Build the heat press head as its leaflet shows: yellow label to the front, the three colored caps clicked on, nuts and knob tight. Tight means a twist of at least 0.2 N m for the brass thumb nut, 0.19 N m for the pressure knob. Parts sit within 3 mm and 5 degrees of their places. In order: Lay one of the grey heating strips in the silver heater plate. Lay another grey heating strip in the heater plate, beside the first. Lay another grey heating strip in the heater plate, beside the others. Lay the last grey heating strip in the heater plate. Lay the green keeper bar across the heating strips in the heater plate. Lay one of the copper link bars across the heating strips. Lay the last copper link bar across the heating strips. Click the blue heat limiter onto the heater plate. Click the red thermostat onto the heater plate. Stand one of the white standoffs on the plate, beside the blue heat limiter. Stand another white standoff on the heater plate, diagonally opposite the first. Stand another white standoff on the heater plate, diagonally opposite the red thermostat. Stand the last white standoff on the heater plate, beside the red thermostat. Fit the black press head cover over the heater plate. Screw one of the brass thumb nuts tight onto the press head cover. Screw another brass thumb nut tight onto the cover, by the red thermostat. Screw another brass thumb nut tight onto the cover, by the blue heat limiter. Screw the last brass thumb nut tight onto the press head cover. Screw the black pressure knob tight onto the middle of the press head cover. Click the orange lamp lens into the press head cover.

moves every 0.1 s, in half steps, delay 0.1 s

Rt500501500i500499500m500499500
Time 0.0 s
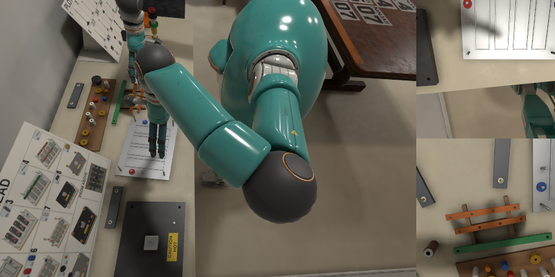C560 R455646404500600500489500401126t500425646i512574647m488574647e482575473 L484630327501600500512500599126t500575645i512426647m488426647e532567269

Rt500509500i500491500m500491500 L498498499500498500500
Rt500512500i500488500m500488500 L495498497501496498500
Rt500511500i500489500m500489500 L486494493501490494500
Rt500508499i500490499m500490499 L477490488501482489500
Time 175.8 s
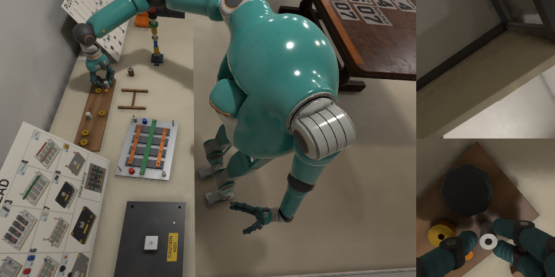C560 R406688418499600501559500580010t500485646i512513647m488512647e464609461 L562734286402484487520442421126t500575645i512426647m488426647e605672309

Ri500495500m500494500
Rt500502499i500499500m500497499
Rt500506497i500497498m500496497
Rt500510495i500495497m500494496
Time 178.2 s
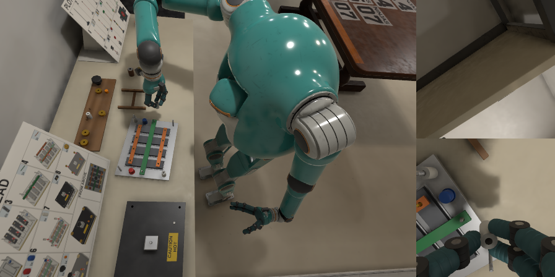C560 R471669379499600501555500583004t500488645i512511646m488510647e460607453 L562734286402484487520442421126t500575645i512426647m488426647e605672309

R561504464500498500500
R540512475501498498500
R520518488
R507514495
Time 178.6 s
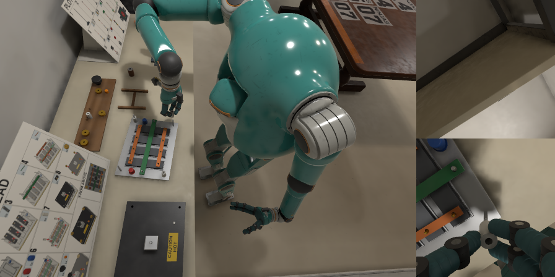C560 R485671371499600500554500584004t500488645i512511646m488510647e458612441 L562734286402484487520442421126t500575645i512426647m488426647e605672309

R503506499
hold
hold
R494502499501500498500
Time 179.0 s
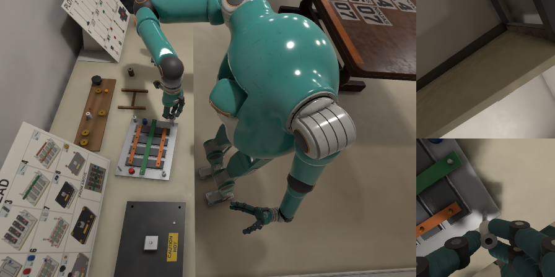C560 R486673370500600500554500584004t500488645i512511646m488510647e458614440 L562734286402484487520442421126t500575645i512426647m488426647e605672309

R491504500503500495500
R492506498504500493500
R496508498504500493500
R498510499
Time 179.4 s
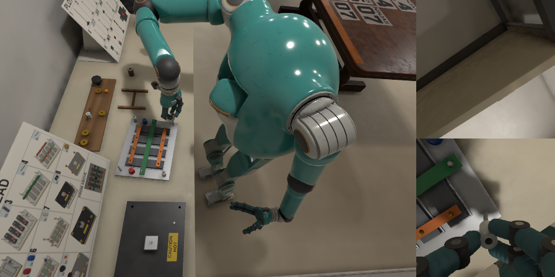C560 R485674370504600502554496584004t500488645i512511646m488510647e458614440 L562734286402484487520442421126t500575645i512426647m488426647e605672309

R500510500
R500510500
R500510500e497498496
Re497496496
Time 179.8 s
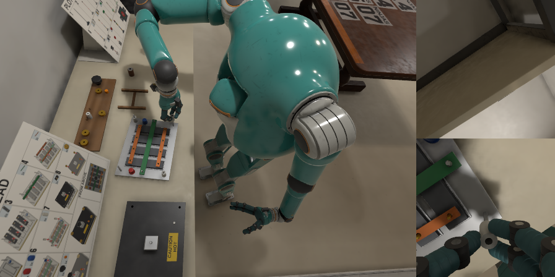C560 R485675370505600503554495584004t500488645i512511646m488510647e459615440 L562734286402484487520442421126t500575645i512426647m488426647e605672309

R500502500
hold
hold
R499514502
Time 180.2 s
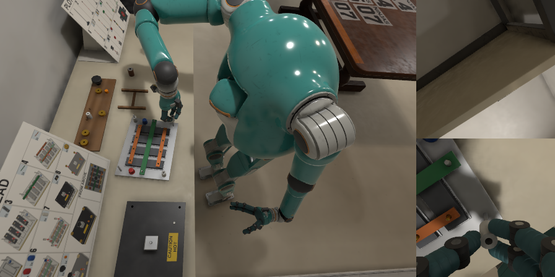C560 R485676370505600503554495584004t500488645i512511646m488510647e458615440 L562734286402484487520442421126t500575645i512426647m488426647e605672309

R499530502
R500538500
R500538500t500507498i500494498m500492497
R500532500
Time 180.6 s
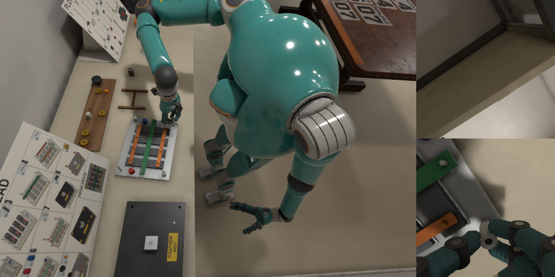C560 R485683370505600503554495584004t500488645i512510646m488510647e459619440 L562734286402484487520442421126t500575645i512426647m488426647e605672309

R499524502502500501500
R499512502
R500504500500500500500
hold
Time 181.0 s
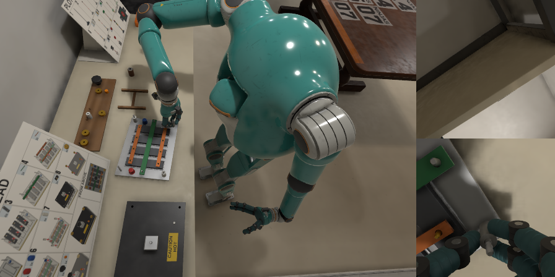C560 R485687370504600504554495584004t500488646i512510646m488509647e460621440 L562734286402484487520442421126t500575645i512426647m488426647e605672309

hold
Rt500504498i500498499m500496498
Rt500499500i500499500m500499500
Rt500498500i500502500m500502500
Rt500497500i500503500m500503500
Rt500497500i500504500m500504500
Rt500493500i500508500m500509500
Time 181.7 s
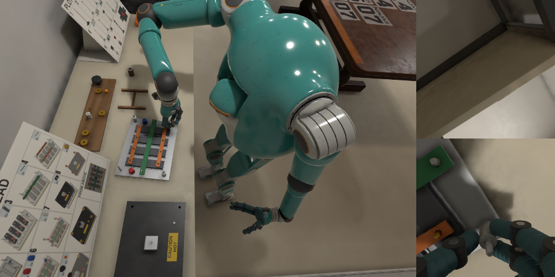C560 R485687370505600503554495584009t500485646i512512646m488512647e460621440 L562734286402484487520442421126t500575645i512426647m488426647e605672309

Rt500495500i500506500
hold
Rm500502499
hold
hold
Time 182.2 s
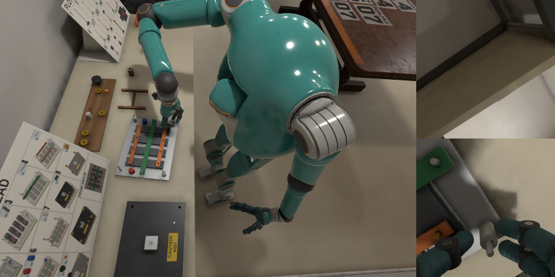C560 R485687370505600503554495584022t500480646i512519646m488519646e460621440 L562734286402484487520442421126t500575645i512426647m488426647e605672309

hold
R500490500
R500476500
R497458501500502500500
R497440501499506502500
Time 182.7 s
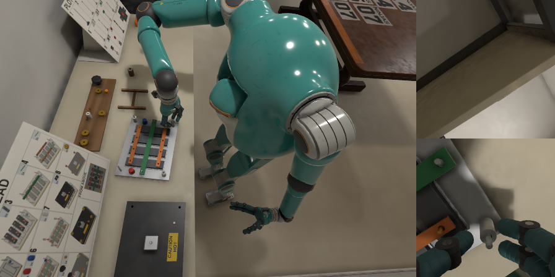C560 R485682370505600503554495584022t500480646i512519646m488519646e459618440 L562734286402484487520442421126t500575645i512426647m488426647e605672309

R488434505498510504500
R474442511498512504500
R456458516496512503500
R442480522496514503500
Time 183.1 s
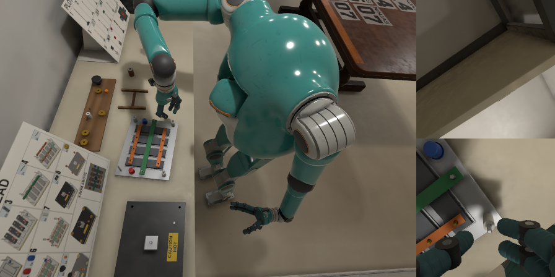C560 R479669372502600501561498579022t500480646i512519646m488519646e458610444 L562734286402484487520442421126t500575645i512426647m488426647e605672309

R441496523498514504500
R454504519498510504500
R469504511499506502500
hold
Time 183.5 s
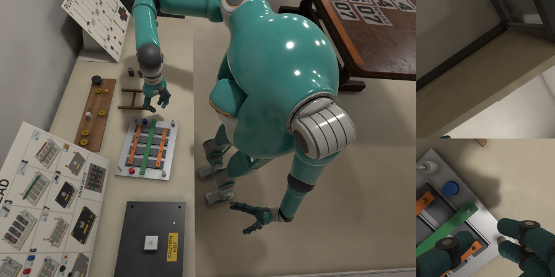C560 R470669376500600499567500574022t500480646i512519646m488519646e460608451 L562734286402484487520442421126t500575645i512426647m488426647e605672309

R497502501
R502502501499500502500
hold
R500500500
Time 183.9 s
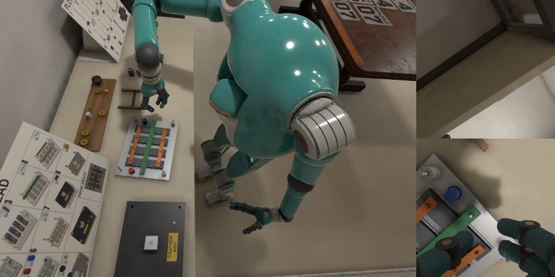C560 R469670377500600499567501574022t500480646i512519646m488519646e460608452 L562734286402484487520442421126t500575645i512426647m488426647e605672309

B502502505
B508506518
B515513535
B521519550
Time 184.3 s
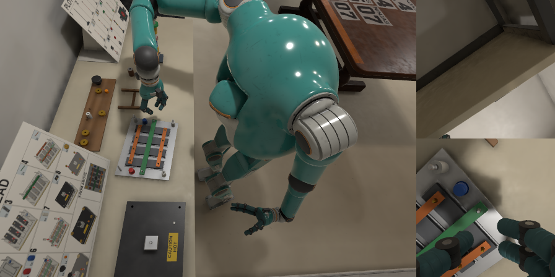C560 R467669371500600499565501576022t500480646i512519646m488519646e457608448 L564734284403484484523442422126t500575645i512426647m488426647e605672309

B525522559
B525522560
B522519553
B517514540
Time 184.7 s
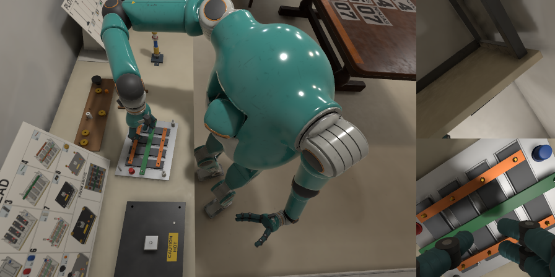C560 R461670342500600499551501586022t500480646i512519646m488519646e439608418 L571734273407484467536442427126t500575645i512426647m488426647e608672305

B509508523
hold
hold
hold
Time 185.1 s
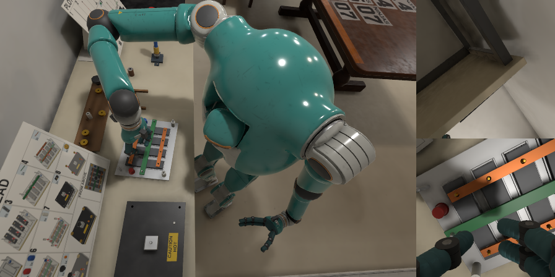C560 R461670332500600499545501589022t500480646i512519646m488519646e433608402 L575734270409484462540442429126t500575645i512426647m488426647e610672304

hold
hold
hold
hold
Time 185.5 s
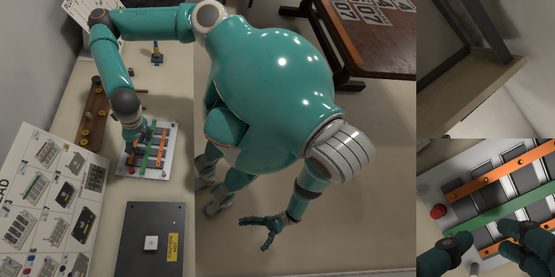C560 R461670333500600499546501589022t500480646i512519646m488519646e433608403 L575734270409484462540442429126t500575645i512426647m488426647e610672304

R486496509
R469494520
R451494533
R437498544
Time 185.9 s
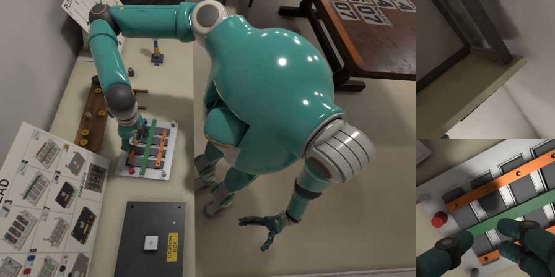C560 R455669337500600499546501589022t500480646i512519646m488519646e433606409 L575734270409484462540442429126t500575645i512426647m488426647e610672304

R424498551
R420500555
R417500556
R416500558
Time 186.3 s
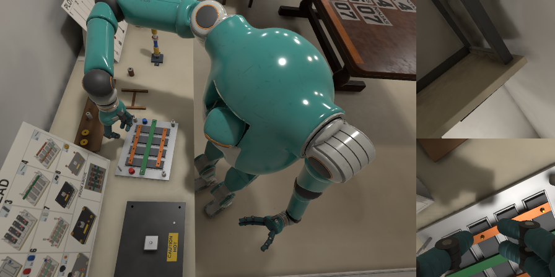C560 R438669348500600499546501589022t500480646i512519646m488519646e436601423 L575734270409484462540442429126t500575645i512426647m488426647e610672304

R417500556499500502500
R417500556
R415498555
R417500556
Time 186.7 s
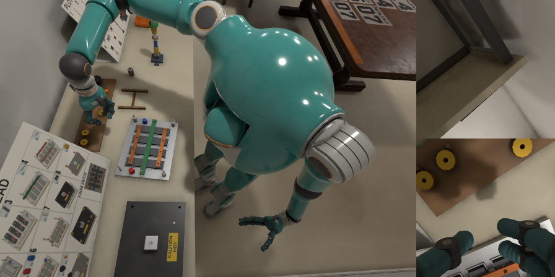C560 R422669359500600499545501589022t500480646i512519646m488519646e439597431 L575734270409484462540442429126t500575645i512426647m488426647e610672304

R417504556
R421510553e505492512
R434520545
R451528533
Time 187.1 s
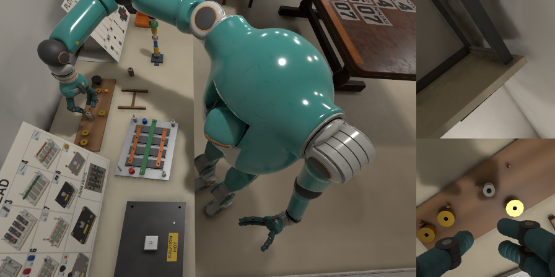C560 R404670371500600499546501589022t500480646i512519646m488519646e441595435 L575734270409484462540442429126t500575645i512426647m488426647e610672304

R472532519
R490532506
R500520500501500503500
R500508500
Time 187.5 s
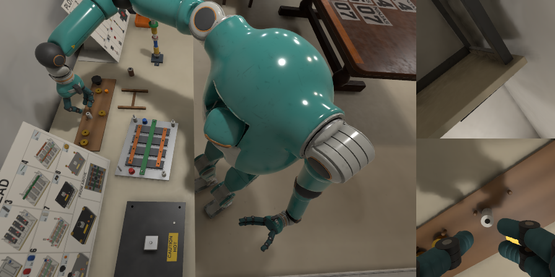C560 R399677374500600499545501589022t500480646i512519646m488519646e441598434 L575734270409484462540442429126t500575645i512426647m488426647e610672304

hold
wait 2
R500502500
R500512500
R498524499
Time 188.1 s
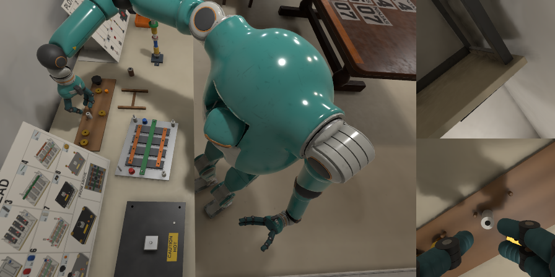C560 R399677374499600499545501589022t500480646i512519646m488519646e441599434 L575734270409484462540442429126t500575645i512426647m488426647e610672304

R498534499501500498500
R498540499
R500536500
R500526500
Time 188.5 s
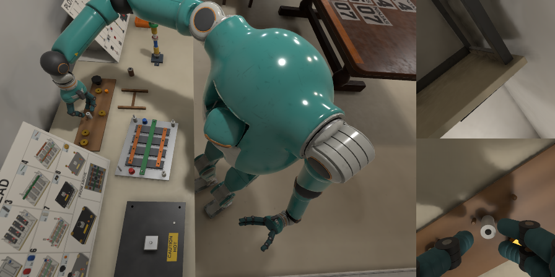C560 R399684374500600500546500589022t500480646i512519646m488519646e440602432 L575734270409484462540442429126t500575645i512426647m488426647e610672304

R500512500
R500504500
hold
hold
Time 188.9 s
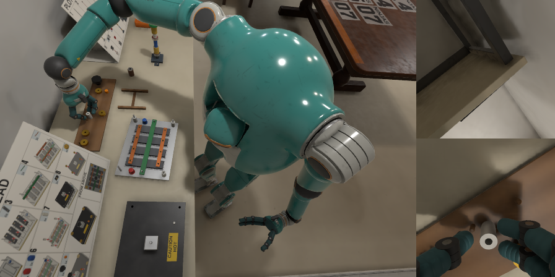C560 R399688374500600499545501589022t500480646i512519646m488519646e440604432 L575734270409484462540442429126t500575645i512426647m488426647e610672304

Rt500505499i500496500m500497500
Rt500506499m500496500
Ri500496500
Rt500505500i500495500m500496500
Rm500496500
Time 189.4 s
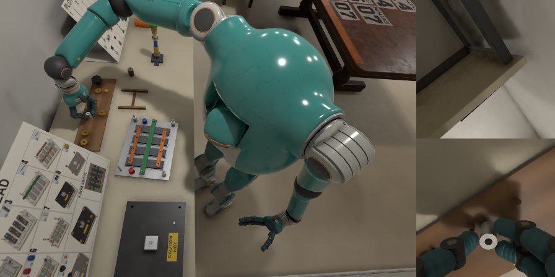C560 R399688374500600499545501589013t500485645i512515646m488516646e440604432 L575734270409484462540442429126t500575645i512426647m488426647e610672304

Rt500504500i500495500m500496500
Rt500504500i500495500m500496500
Rt500499500i500498500m500501500
Rt500503499i500498499m500498499
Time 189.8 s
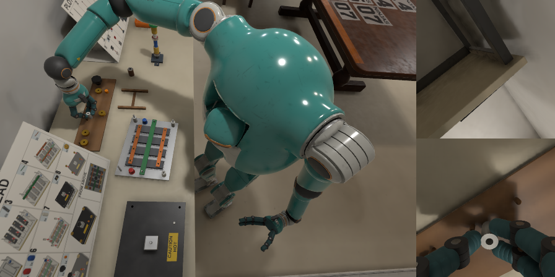C560 R399688374500600499545501589007t500488646i512511647m488513647e440604432 L575734270409484462540442429126t500575645i512426647m488426647e610672304

Rt500506497i500496498m500496498
R500498500t500507497
R500486500t500505498m500496499
R501470498500498500500
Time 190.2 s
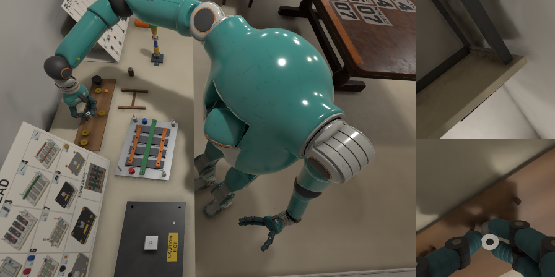C560 R399687374500600499545501589005t500489645i512511647m488513646e440604432 L575734270409484462540442429126t500575645i512426647m488426647e610672304

R506456492500492500500
R514446482500484500500
R527446465500480500500
R541452447500476500500t500505498
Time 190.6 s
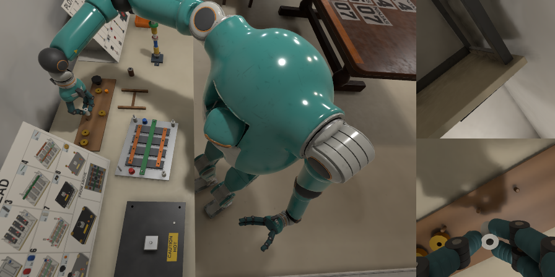C560 R401677371499600499538501592005t500489645i512511647m488512646e440600433 L575734270409484462540442429126t500575645i512426647m488426647e610672304

R551466432500474500500
R556476426500474500500i500496498
R559486420500472500500m500496498e481504454
R559492420500472500500t500506498
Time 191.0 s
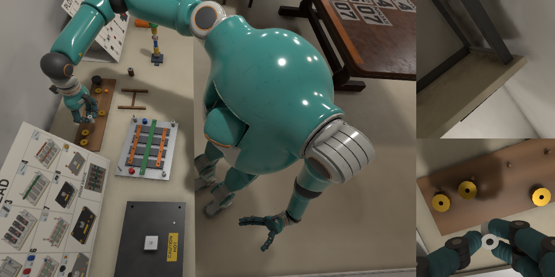C560 R412670357499600499520501598005t500489645i512511646m488512646e438599428 L575734270409484462540442429126t500575645i512426647m488426647e610672304

R562498419501474498500
R564500420501474498500m500496499
R561500421498472499500m500495499
R561500421498472499500
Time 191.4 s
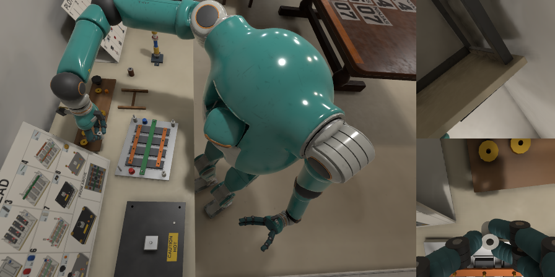C560 R426669339499600499499501600005t500489645i512511646m488513646e434602416 L575734270409484462540442429126t500575645i512426647m488426647e610672304

R560502423500474500500i500495498
R557502424499474502500
R546502436498478499500t500506497
R536504451498484499500
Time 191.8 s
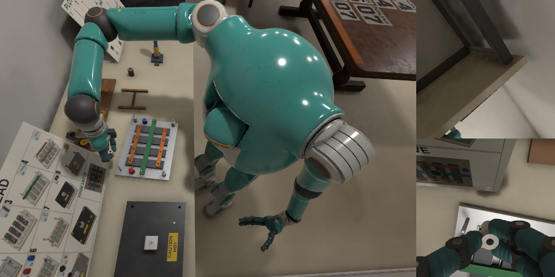C560 R439670323499600498479501598005t500489645i512511646m488512646e432606400 L575734270409484462540442429126t500575645i512426647m488426647e610672304

R524512472500490500500
R512518486500494500500
R503514495
hold
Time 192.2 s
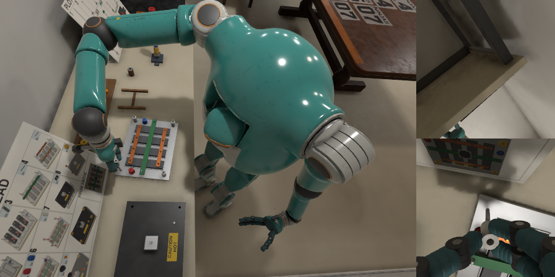C560 R443672317500600498472501596005t500490645i512511646m488512646e433608392 L575734270409484462540442429126t500575645i512426647m488426647e610672304

R500500500
hold
R500500500
R498502499504500500500
R496506498509500500500
R497506496512500499500
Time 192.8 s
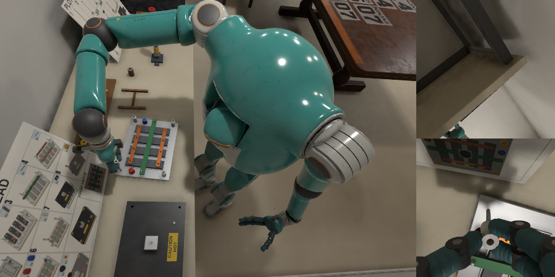C560 R443673317500600500472500596005t500490645i512511646m488512646e433609391 L575734270409484462540442429126t500575645i512426647m488426647e610672304

R499506497510500498500t500506498m500494497
R499508497
R500510500
R500512500
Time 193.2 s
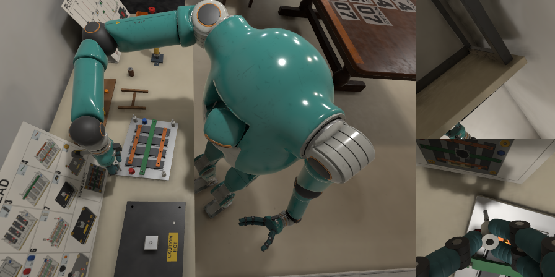C560 R442674316500600506472494596005t500489645i512511646m488512646e433609387 L575734270409484462540442429126t500575645i512426647m488426647e610672304

R500510500
R500508500
hold
hold
